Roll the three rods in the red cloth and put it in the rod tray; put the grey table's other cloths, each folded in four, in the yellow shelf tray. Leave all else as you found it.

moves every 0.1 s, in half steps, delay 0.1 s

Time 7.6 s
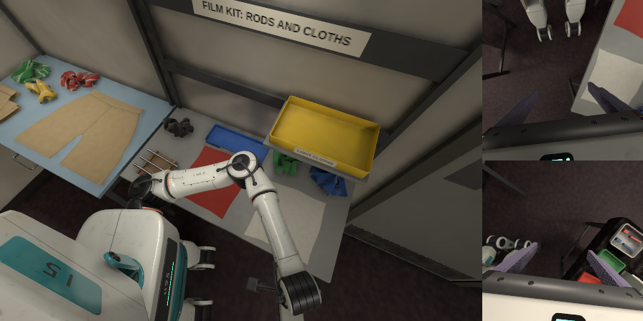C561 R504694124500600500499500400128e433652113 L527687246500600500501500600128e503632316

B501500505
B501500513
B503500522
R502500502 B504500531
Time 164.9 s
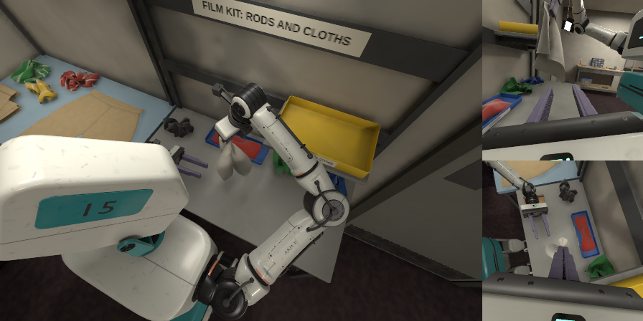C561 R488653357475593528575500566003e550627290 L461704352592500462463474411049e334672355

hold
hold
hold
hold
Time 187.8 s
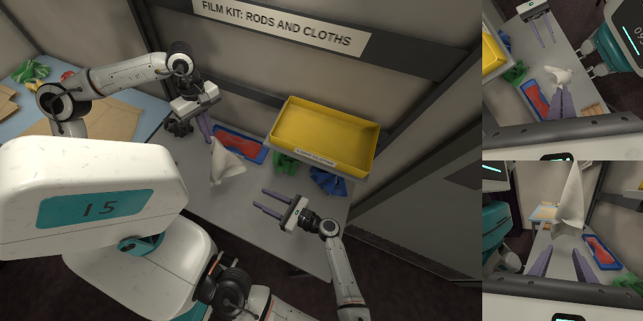C561 R515699322422532554557500582051e564660213 L475647352512598486422501438002e394597346

R495490503497498495500 L502514508502536500500
R493490504 L500512508502536502500
R493488504497498496500 L502512508502536502500
R495488503497498496500 L502512508502534502500
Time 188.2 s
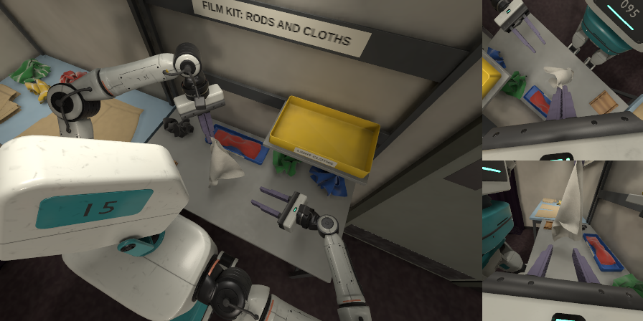C561 R514697323423535552556500583051e564659213 L475650354507599485408501462002e398599348

R495490503497498496500 L502512508502534502500
R492490502497498496500 L502512508502532502500
R492490502497498496500 L501512506502528502500
R494492501499498496500 L501508506502526500500
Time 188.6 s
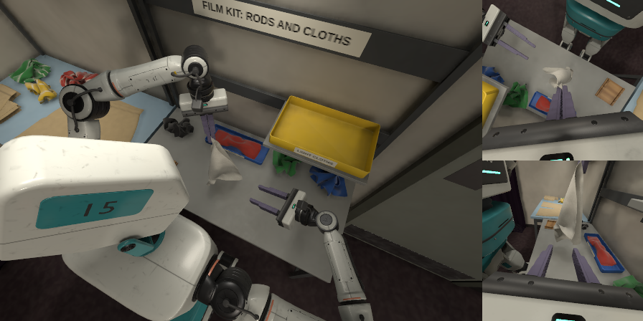C561 R512694323423539550555500584051e565658215 L475652355503599485401500486002e401602351

R495494503499498496500 L501508506500524500500
R496494503 L499508506500522502500e510502500
R496494503498500498500 L501508504502518502500
L500504502502514500500
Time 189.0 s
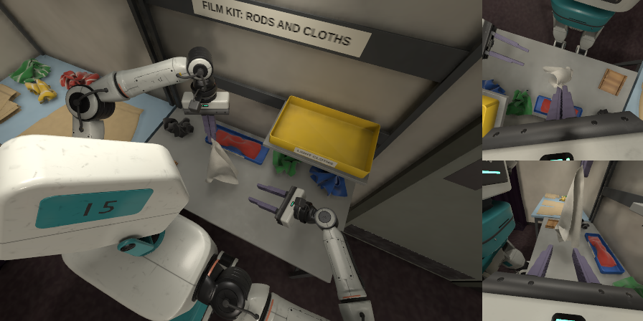C561 R511693324423541549554500584051e565657216 L475654357499599486400500504002e404604352

R498496500500500498500 L500504502500512500500
R498496500 L501504504500510500500
L500502502500508500500
L500500500500506500500
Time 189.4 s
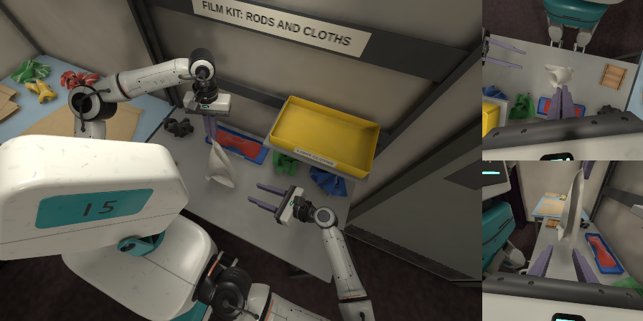C561 R511692324424542549554500584051e565657216 L476655357498599486401500512002e405605352

R498498500500498500500 L500502500
L500502500500502502500
R500500500
hold
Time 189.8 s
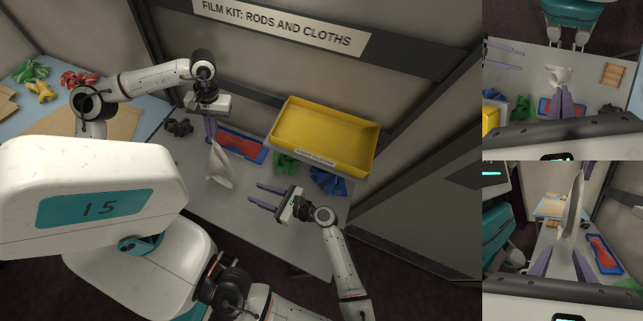C561 R511692324423542548553500585051e566657217 L476655357497599486401499515002e405605352

hold
R473500509498500500497
R447502521
R442502524
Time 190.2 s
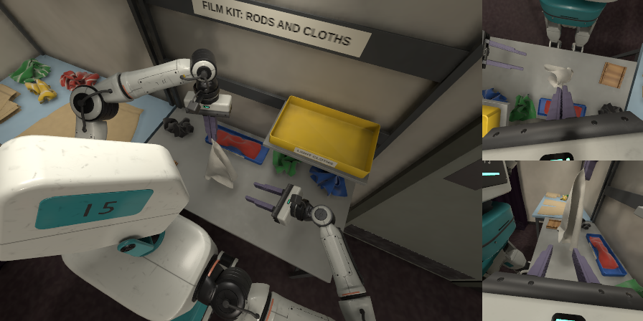C561 R507692325423543548553501585051e566656218 L476655357497599486401499515002e406605352

R447502521
R453504520
R457504519502502500494
R461506520
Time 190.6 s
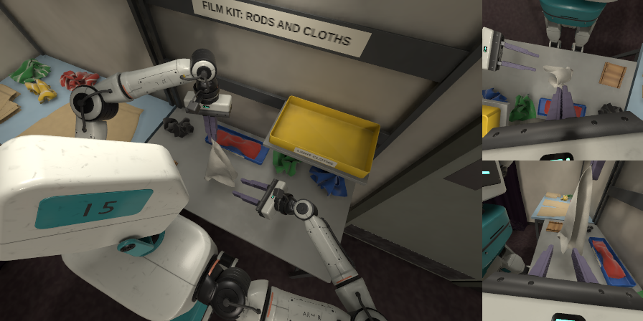C561 R495693330423543548553500585042e569653226 L476655357497599486401499515002e406605352

R463512520500500500497
R467516519
R471518518500500500497e507506533
R478516515
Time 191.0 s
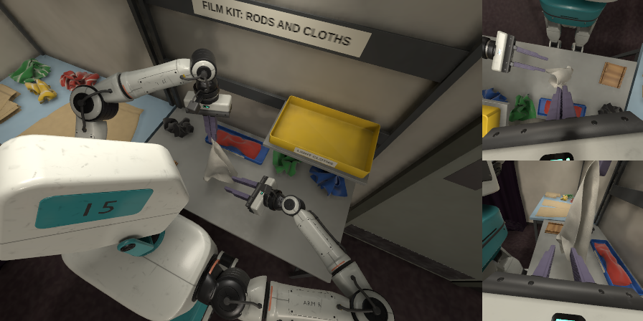C561 R488695335423543548553500585036e570651235 L476655357497599486401499515002e406605352

R486512511
hold
R498502500
R500500500500500500464
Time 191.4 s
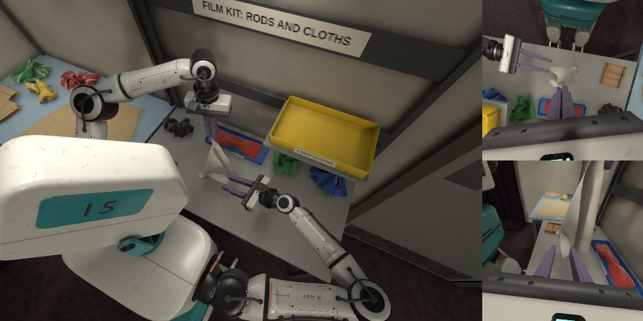C561 R485697337424543548553500585036e571652239 L476655357497599486401499515002e406605352

hold
hold
hold
hold
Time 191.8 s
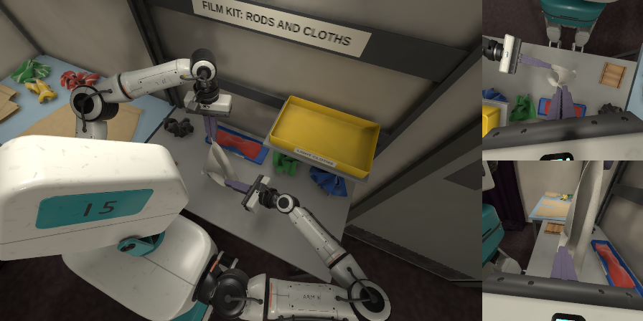C561 R485697337424543548553500585000e571652239 L476655357497599486401499515002e406605352

hold
hold
hold
hold
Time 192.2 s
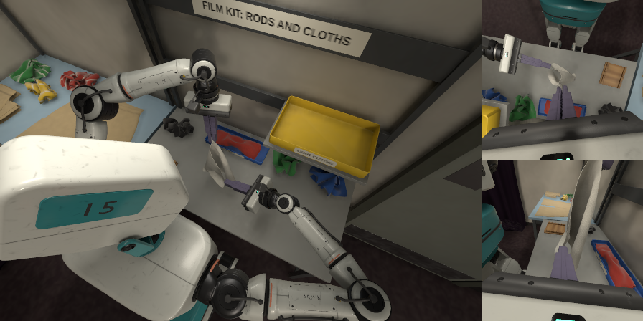C561 R485697337424543548553500585000e571652239 L476655357497599486401499515002e406605352

hold
hold
hold
hold
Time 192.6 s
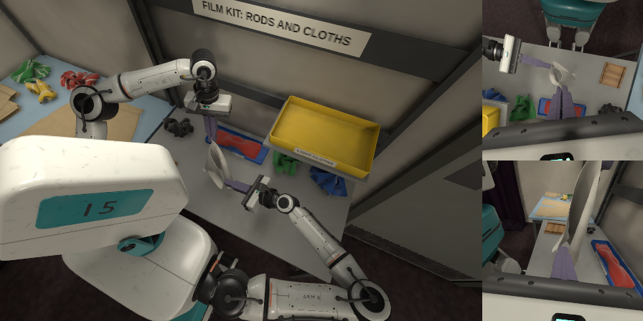C561 R485697337424543548553500585000e571652239 L476655357497599486401499515002e406605352

hold
R500500500500500500520
R500500502500500500540
R503500504
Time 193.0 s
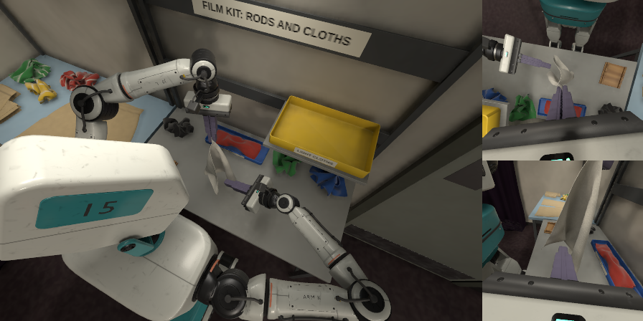C561 R485697337424543548553500585000e571652239 L476655357497599486401499515002e406605352

R503500504500500500540
R500500502500500500540
R500500502500500500521
hold
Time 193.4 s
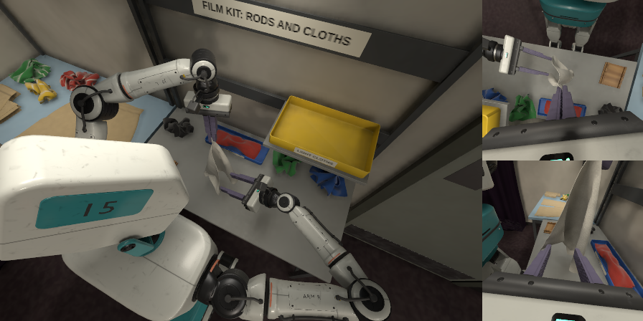C561 R485697337423543548553500585061e571652240 L476655357497599486401499515002e406605352

hold
hold
hold
hold
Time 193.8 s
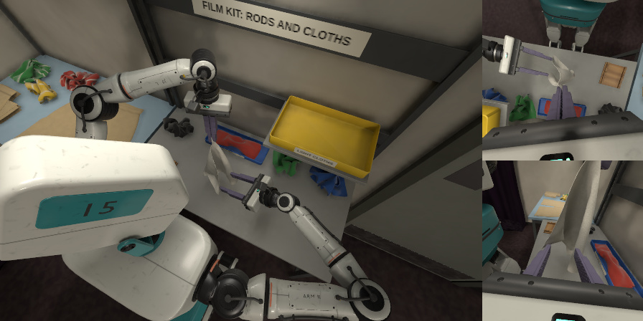C561 R485697337424543548553500585060e571652240 L476655357497599486401499515002e406605352

hold
hold
hold
hold
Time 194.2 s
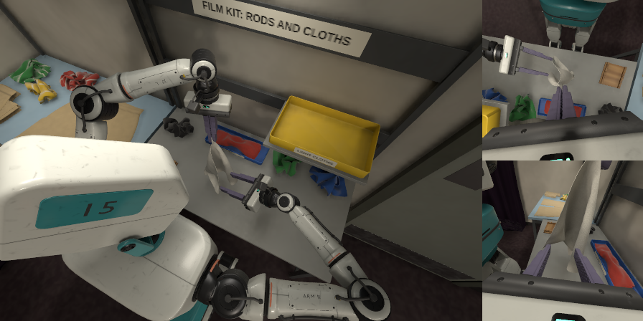C561 R485697337424543548553500585060e571652240 L476655357497599486401499515002e406605352

hold
hold
hold
hold
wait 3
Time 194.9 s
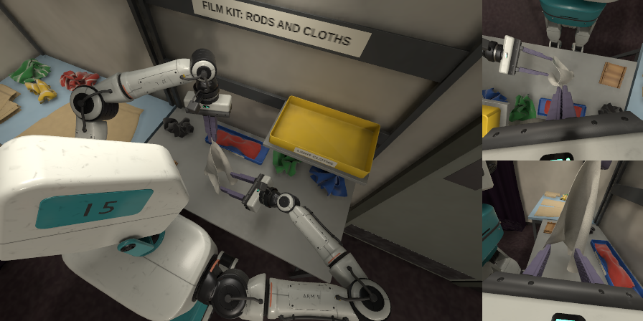C561 R485697337424543548553500585060e571652240 L476655357497599486401499515002e406605352

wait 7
R502502498 L500502500
R505504497 L500506500
R509504492 L500510500
R510506490500500500503 L500514500
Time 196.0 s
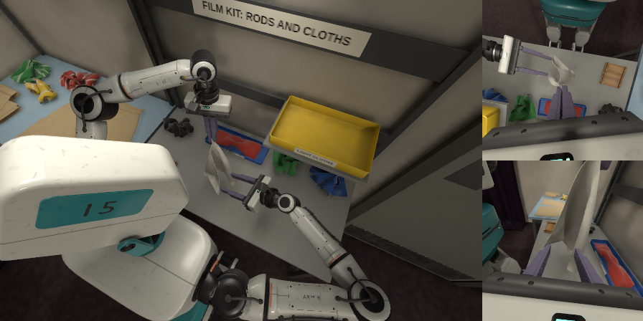C561 R486698337424543548553500585060e571652239 L476656357497599486401499515002e405605352

R516510487 L500522500
R521512484500500500506 L500528502
R522514479 L500532500
R524516479 L500532500
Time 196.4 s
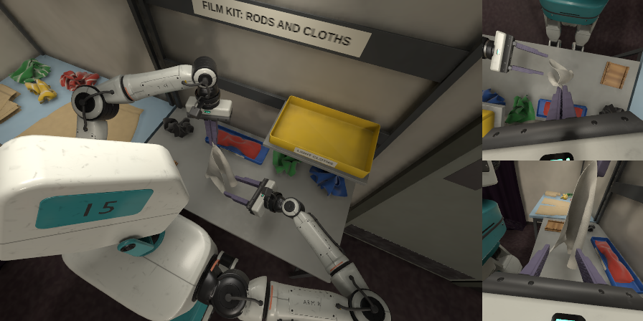C561 R490700334424543548553500584066e570654234 L476661357497599486401499515002e405607354

R524514479 L500530500
R521512482500500500503 L500528500
R515510485 L500524500
R512508487 L500518500e496498501
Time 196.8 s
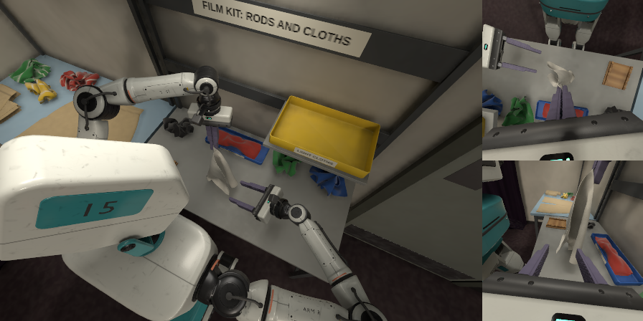C561 R495703329424542549554500584069e569656228 L476668357497599486401499515002e404609356

R509506492 L500512502
R505504495 L500506500
R504504497
hold
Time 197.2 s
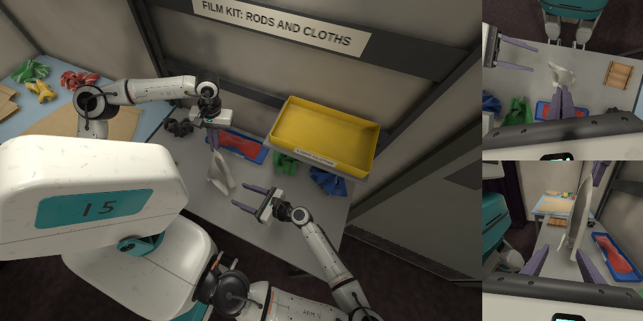C561 R496704327424543548554500584069e568657225 L476670357497599486401499515002e403609356

R500500500
hold
hold
L500500500
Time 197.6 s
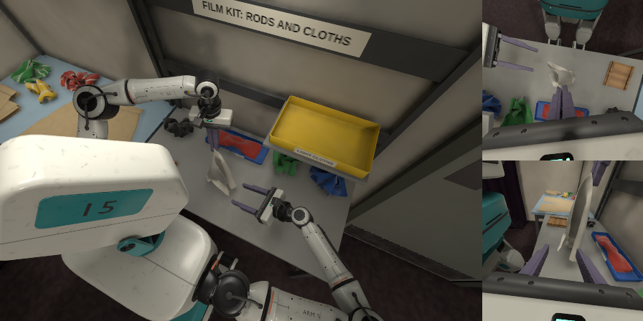C561 R497704327424543548553500584069e568657225 L476670357497599486401499515002e403609356

hold
hold
hold
hold
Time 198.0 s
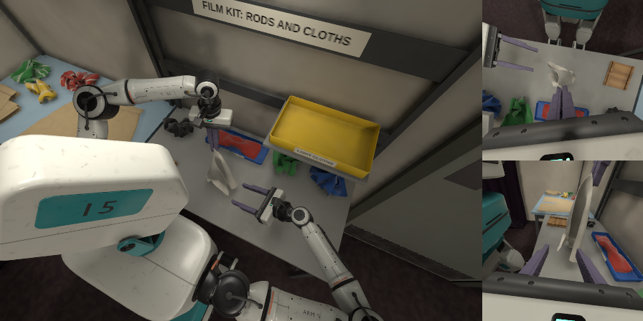C561 R497704327424543548553500585069e568657225 L476670357497599486401499515002e403609356

hold
hold
hold
hold
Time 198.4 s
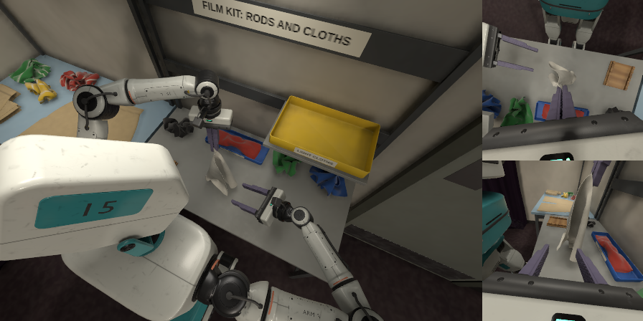C561 R497704327424543548553500585069e568657225 L476670357497599486401499515002e403609356

hold
hold
hold
hold
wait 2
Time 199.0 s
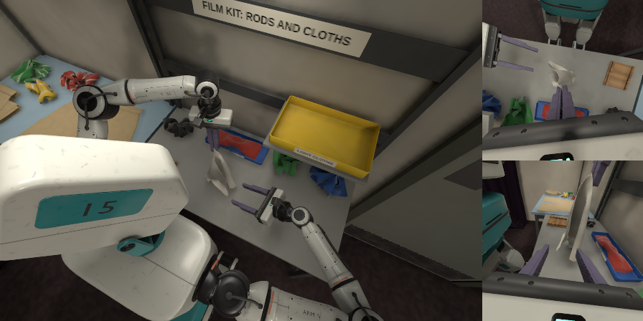C561 R496704327424543548553500585069e568657225 L476670357497599486401499515002e403609356

hold
hold
hold
hold
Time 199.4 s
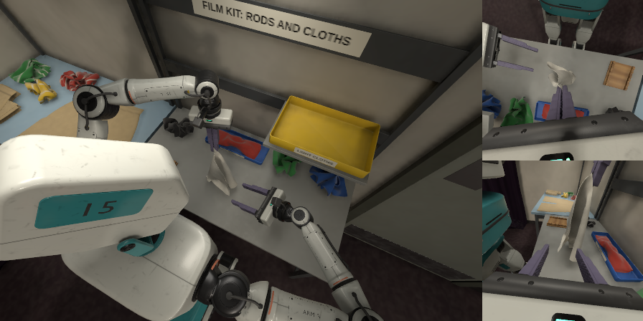C561 R497704327424543548553500585069e568657225 L476670357497599486401499515002e403609356

hold
hold
hold
hold
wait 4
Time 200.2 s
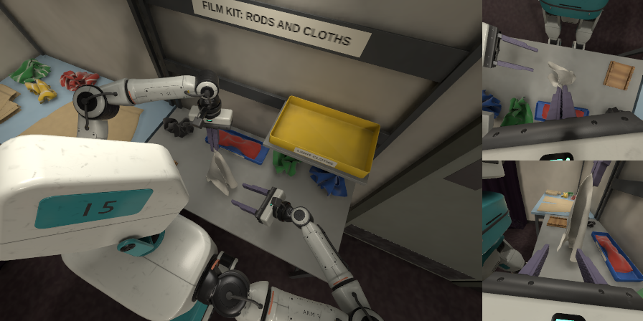C561 R497704327424543548553500585069e568657225 L476670357497599486401499515002e403609356

hold
hold
hold
hold
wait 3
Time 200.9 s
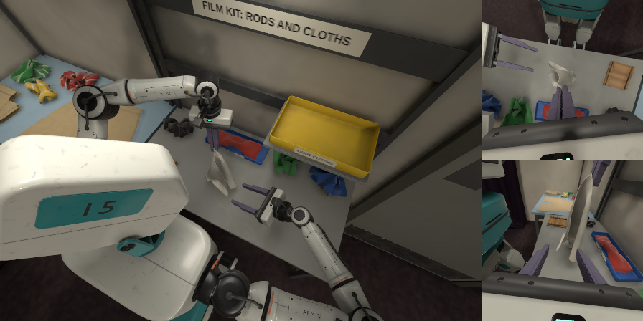C561 R497704327424543548553500585069e568657225 L476670357497599486401499515002e403609356

hold
hold
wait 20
R488512500498512502497
R476526501495526505494
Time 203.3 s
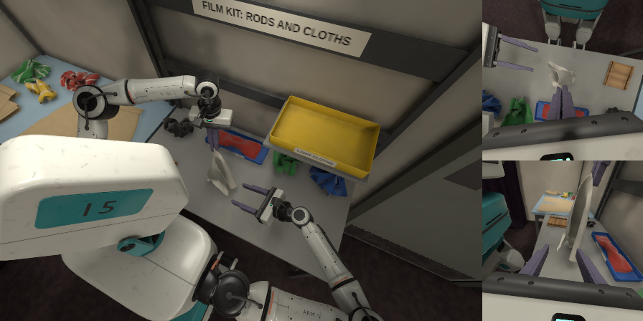C561 R497704327424543548553500585069e568657225 L476670357497599486401499515002e403609356

R472528502495530505500
R474524503497528505500
R484512503499518504500
R494502501498506502500
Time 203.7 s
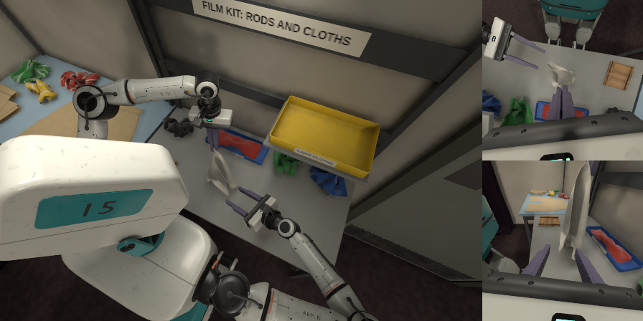C561 R491710328433542562569505572063e568658223 L476670357497599486401499515002e403609356

Re499508496 Le502500500
hold
hold
Re497510495 Le502500500
